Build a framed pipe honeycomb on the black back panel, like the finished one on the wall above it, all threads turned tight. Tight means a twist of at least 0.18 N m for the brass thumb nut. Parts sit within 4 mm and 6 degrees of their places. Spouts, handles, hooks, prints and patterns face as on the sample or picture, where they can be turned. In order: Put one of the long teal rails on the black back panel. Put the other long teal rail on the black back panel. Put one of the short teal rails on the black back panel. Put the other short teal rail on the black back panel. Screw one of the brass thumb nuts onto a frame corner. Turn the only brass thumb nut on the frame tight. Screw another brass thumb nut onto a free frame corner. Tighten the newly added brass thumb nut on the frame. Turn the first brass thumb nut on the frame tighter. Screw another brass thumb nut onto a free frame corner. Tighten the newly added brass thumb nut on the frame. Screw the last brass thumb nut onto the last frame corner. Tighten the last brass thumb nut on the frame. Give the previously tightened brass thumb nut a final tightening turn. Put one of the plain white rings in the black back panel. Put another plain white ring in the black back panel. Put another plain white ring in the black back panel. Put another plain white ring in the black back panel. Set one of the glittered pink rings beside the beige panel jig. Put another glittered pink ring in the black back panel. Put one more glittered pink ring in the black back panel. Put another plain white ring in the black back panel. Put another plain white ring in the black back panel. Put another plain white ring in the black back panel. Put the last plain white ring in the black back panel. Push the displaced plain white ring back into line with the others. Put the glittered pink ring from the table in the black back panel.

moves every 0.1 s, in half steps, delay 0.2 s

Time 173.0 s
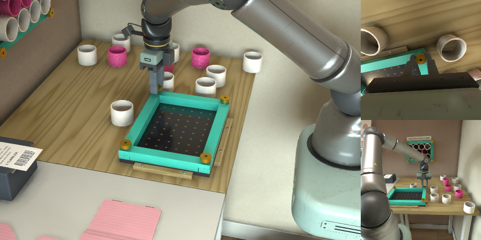C534 R491676555500600500538500592028e527576483

hold
R501500499500496500500
R503500500500460500500
R501502501500414500500e515480522
R500500503500390500500
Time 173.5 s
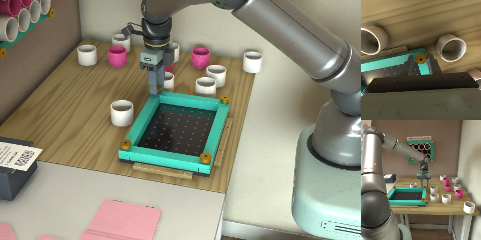C534 R492676555500600500526500596035e528575483

R499500499500384500500
R500500500500382500500
R500500500499382499500
R500500500499382499500
R500498500499382501500e522482532
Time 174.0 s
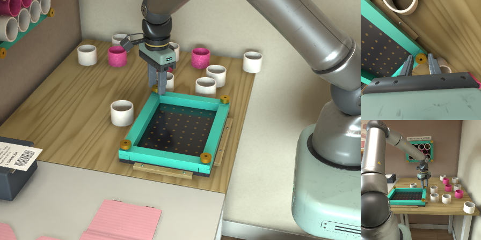C534 R492676555500600500420500560035e534567493

R500500500499382501500
R500500500500384500500
R500500500500384500500
R500500500500382500500
R500500500500382500500
